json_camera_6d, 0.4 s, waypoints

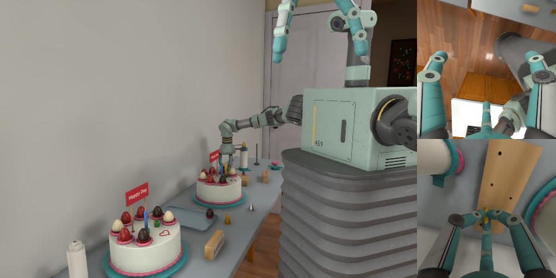R 107 168 1553, 2 98 18, -58 16 -80, 4, tips 0 -10 147, 8 4 146, -10 6 147. L 155 -143 437, 2 98 18, -30 -17 94, 142, tips 0 82 147, 71 -41 147, -71 -41 147. Base. Camera 522, -2 -98 -18
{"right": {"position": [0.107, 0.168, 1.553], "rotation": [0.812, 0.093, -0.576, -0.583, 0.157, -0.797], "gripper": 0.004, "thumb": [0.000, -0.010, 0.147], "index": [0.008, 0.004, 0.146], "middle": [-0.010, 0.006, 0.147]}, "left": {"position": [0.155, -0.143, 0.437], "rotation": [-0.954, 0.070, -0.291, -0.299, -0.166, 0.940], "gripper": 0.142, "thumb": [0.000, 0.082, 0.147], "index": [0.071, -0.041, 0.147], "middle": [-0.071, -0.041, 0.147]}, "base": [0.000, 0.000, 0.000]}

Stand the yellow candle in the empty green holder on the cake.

{"right": {"position": [0.104, 0.120, 1.540], "rotation": [0.813, 0.093, -0.575, -0.582, 0.161, -0.797], "gripper": 0.000, "thumb": [0.000, -0.001, 0.143], "index": [-0.002, -0.001, 0.140], "middle": [0.002, -0.001, 0.140]}, "left": {"position": [0.155, -0.143, 0.437], "rotation": [-0.954, 0.070, -0.291, -0.299, -0.168, 0.939], "gripper": 0.142, "thumb": [0.000, 0.082, 0.147], "index": [0.071, -0.041, 0.147], "middle": [-0.071, -0.041, 0.147]}, "base": [0.000, 0.000, 0.000]}
